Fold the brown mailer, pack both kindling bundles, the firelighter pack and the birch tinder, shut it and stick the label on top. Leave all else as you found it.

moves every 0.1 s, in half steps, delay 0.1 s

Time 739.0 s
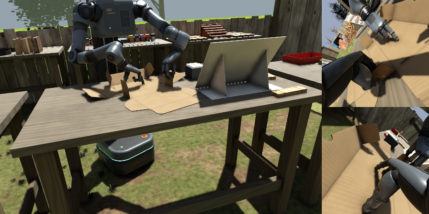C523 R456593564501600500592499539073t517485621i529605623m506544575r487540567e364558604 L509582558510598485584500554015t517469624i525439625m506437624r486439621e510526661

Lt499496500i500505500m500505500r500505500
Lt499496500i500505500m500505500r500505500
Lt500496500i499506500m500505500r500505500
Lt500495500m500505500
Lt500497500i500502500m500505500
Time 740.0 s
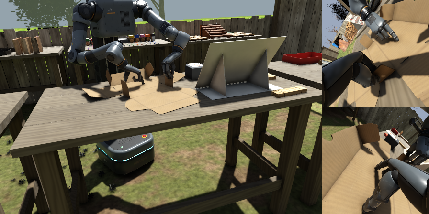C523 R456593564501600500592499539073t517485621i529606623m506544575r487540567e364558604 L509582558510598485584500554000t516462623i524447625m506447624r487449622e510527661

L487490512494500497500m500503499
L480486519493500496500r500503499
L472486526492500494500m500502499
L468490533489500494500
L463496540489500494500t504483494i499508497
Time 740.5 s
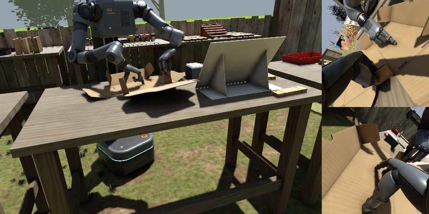C523 R456593564501600500592499539073t517485621i529606623m506544575r487540567e364558604 L504578563515596477584499554000t515463623i524448624m506448623r487449622e513531670

L463502543489498494500
L465512544489498494500
L468520544489500494500
L472528540490500493500
L475532535490500493500t506483494m500501500r500504498
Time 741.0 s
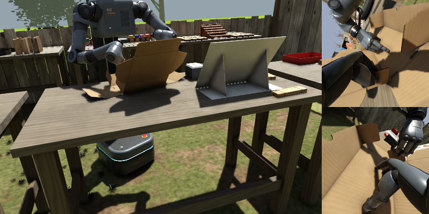C523 R456593564501600500592499539073t517485621i529606623m506544575r487540567e364558603 L495579574523591465584500555000t514463623i524448625m506448623r487449622e515538687

L481532529492500494500
L485532522493500496500
L490528515496500498500
L493524510497500500500
hold
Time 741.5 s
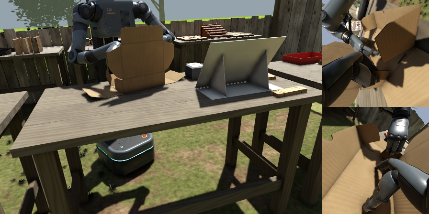C523 R456593564501600500592499539073t517485621i529606623m506544575r487540567e364558603 L491585580527586458584500554000t515462623i524447625m506447624r487449621e512544698

hold
L501508499
Lt506484494r500503499
hold
hold
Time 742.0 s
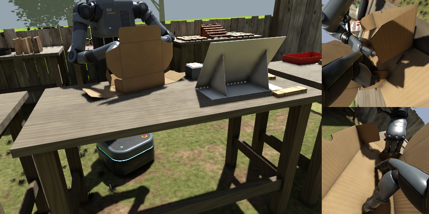C523 R456593564501600500592499539073t517485621i529606623m506544575r487540567e364558603 L491585581528586457584500554000t516462623i524447625m506447624r487449621e511544699

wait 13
Rt501507502
hold
hold
L504508496513500507500t505482493i499512495m500502499r500504498
Rt501506501 L506510495521500513500t505475489i499516492m500504498
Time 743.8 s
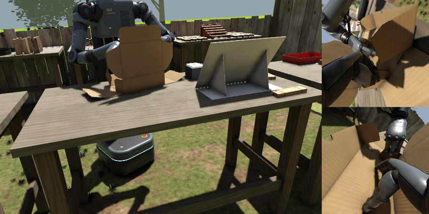C523 R456593564501600500592499539072t516486621i529605623m506544575r487540567e364558603 L491585581527586457584500554000t517462623i524447625m506447624r487450621e511544699

L506512492525498515500i499517492
R494530497t502506501 L506512492525498515500t506474489
R494500497t502507502e501502504 L504512493517500512500
R497462497
R499418496t501502501 Lt505475489
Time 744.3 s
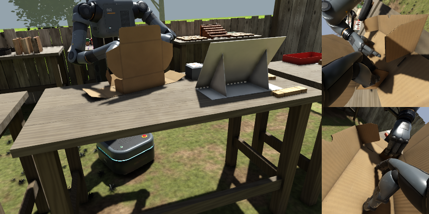C523 R456593564500600500592500539067t517489622i529601625m506544575r487540567e365558604 L491586580518594472584500555000t517461623i524447625m506448623r487450621e514541692

R497386497497500500500t500498500i501506499
R482382498496496493500t499496500i501513498
R459392497493490481500t499496499i501513497e476494501
R419426499490482463500e438506548
R385462501483476447500e411512595
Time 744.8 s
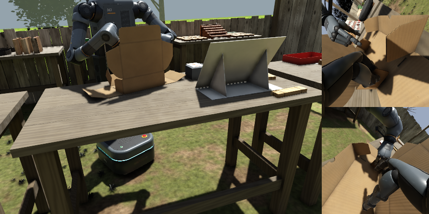C523 R451565564506600496591496542069t517488622i529603625m506544575r487540567e363555600 L491586580517595473584501555000t518460623i524446625m506448623r487450621e514541692

R370482499481474439500e414510616 L503512500503500500500
R371492497479474440500e439504610
R393496497482476449500e465500582
R421498498488482461500
R456500497494490479500
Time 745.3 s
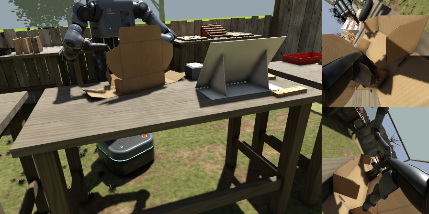C523 R421558564556582487568464564071t517487621i529605624m506544575r487540567e345557626 L491586580517595473584500554000t517460623i524446625m506448623r487450621e514540691

R486504497
Lt504476489i498519492
R501502499501500499500
hold
hold
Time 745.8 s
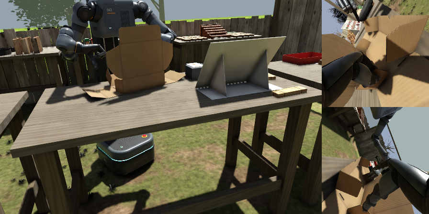C523 R416558564564575487561460568071t517487621i529605624m506544575r487540567e344557629 L491586580517595473584500554000t517460623i524446625m506448623r487450621e514540691

hold
hold
R503504497
hold
R502504496
hold
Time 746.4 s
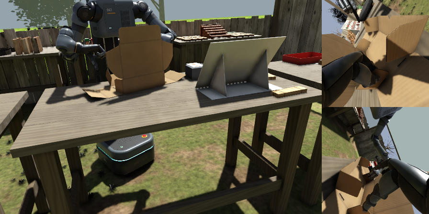C523 R416558564565575487561459568071t517487621i529605624m506544575r487540567e344557629 L491586580517595473584500554000t517461623i524446625m506448623r487450621e514540691

hold
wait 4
Rt503502501i500501500m500500501
Rt531520503i501510496m500502514r500499505 Lt503476489i498519490m500503499
Rt556551492i503525486m500525542r500505527
Rt555578471i504531478m500575544r497542551
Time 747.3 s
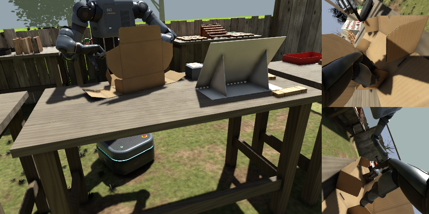C523 R416558564565575487561459568064t536497624i530612621m506544584r487539570e344557629 L491586580517595473584500554000t517461623i524446625m506448623r487450621e514540691

Rt521588455i503524481m500604510r492594531
Rt489568461i501512489m500582483r491595501
Ri501505494r494560479
Rt486513493i500501499r498520485
Rt490506498i500503496m500503497r499506494
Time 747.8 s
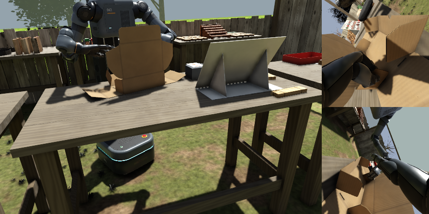C523 R416558564565575487561459568030t566599576i533639601m506651603r479640601e344557629 L491586580517595473584500554000t517460623i524446625m506447623r487450621e514540691

R501514499t494504498i500503496r500503497
R501542499t496503499
R503570497
R507590493t500499500
R512588486t500499500 L503512500
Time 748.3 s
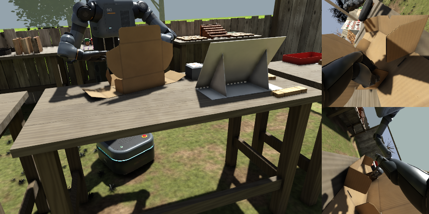C523 R416569563565575487561459568027t558603574i533640600m506653602r478644597e345558631 L491586580517595473584500554000t517460623i524446625m506447623r487450621e514540691

R518568475500498503500t499500500
R521544467507498507500t500501500
R522524465518500513500t499501500
R521514467526502519500
R521514470529500519500t499500500
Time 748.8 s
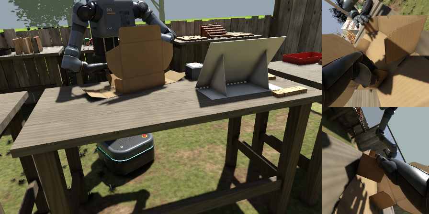C523 R421583556560580495563457565027t558603574i533640600m506653602r478644597e349559624 L491586580517595473584500554000t517460623i524446625m506447623r487450621e514540691

R521518470529500519500
R521522470529500519500
R518526472528500521500t499501500
R518530475528502521500t501500500
R513530482524502516500t499500500
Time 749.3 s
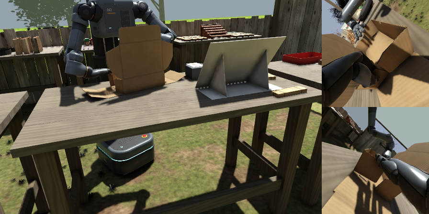C523 R425588550544588519571453553027t558603574i533640600m506653602r478644597e355557608 L491586580517595473584500554000t517460623i524446625m506447623r487450621e514540691

R509524495511500509500
R506520503505500506500t499500501
R503520503514500512500t499500501
R503522500521500516500
R504524499522500515500t504499500e509488472
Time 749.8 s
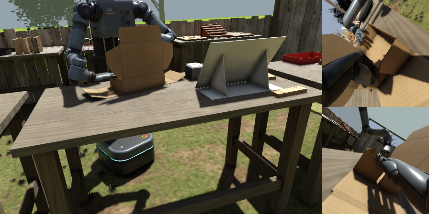C523 R426593549535588533576453544026t554604574i533640600m506653602r478644597e359555601 L491586580517595473584500554000t517460623i524446625m506447623r487450621e514540691

R504522499517500512500t503499500e501486475 Lt503477490i498520491
R501520499508500509500
Rr500497504
hold
Rr501496505
Rt498501500r501495506 Lt502487495i499512495m500502499r500502499
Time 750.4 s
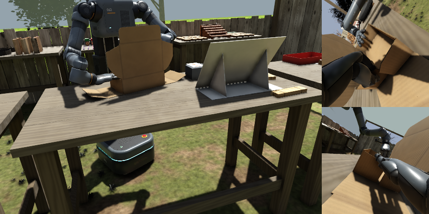C523 R427593549531586540578453541027t560603574i533640600m506653602r478647593e360553596 L491586580517595473584500554000t516460623i524446625m506447624r487450621e514540691

Rr501494507 L503512500t500499500i500501500m500501500r500501500
Rt497501500 L503510500t500501500i500499500m500499500r500499500
Rt497501501 L503506500t500501500i500498500m500498500r500498500
Rt498500501r501495506 L501488504501496501500t500501500i500498500m500498500r500498500
Rt497501501 L498456513500492503500t500502500i500498500m500497500r500497500
L503430530498484504500t500504500i500496500m500496500r500496500
